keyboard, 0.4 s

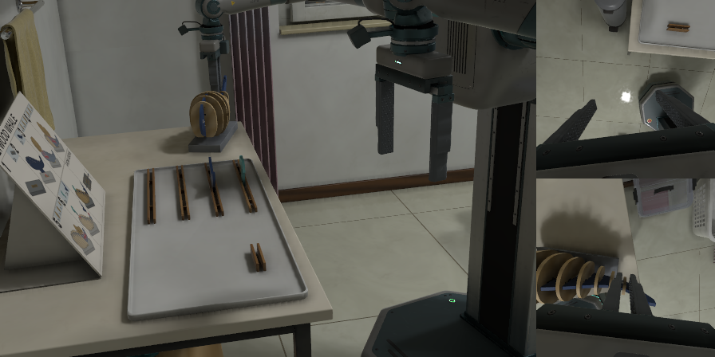R -179 512 2019, 0 100 0, 17 0 99, 16. L 198 368 996, 0 100 0, -39 0 92, 128. Base. Camera 1353, -2 36 93, 100 5 0

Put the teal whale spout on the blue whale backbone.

R> d2 r69 s11 e1
